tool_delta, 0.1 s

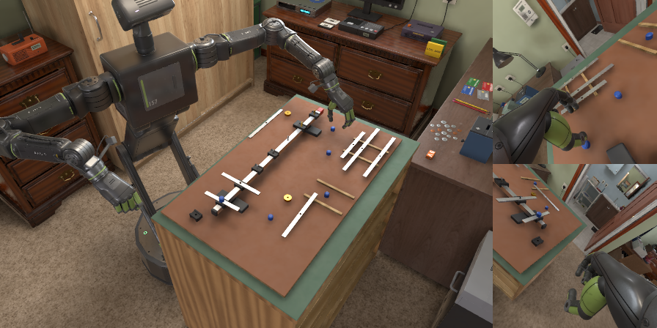R -381 914 758, 0 100 0, 89 0 -46, 15, tips 18 26 107, 17 68 107, 6 43 74, -10 40 66, -21 39 60. L 342 976 1232, -1 100 0, -78 -1 62, 47, tips 15 -16 124, 23 -78 125, 7 -78 125, -10 -41 63, -22 -39 57. Base. Camera 1926, -2 70 72, 100 3 0

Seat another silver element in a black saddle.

R500501500500500500501t500500501i500500500m500500500r500500499l501500500 L509448514501500500499t500500500i500501500m500500500r500500502l500500500 B500500500
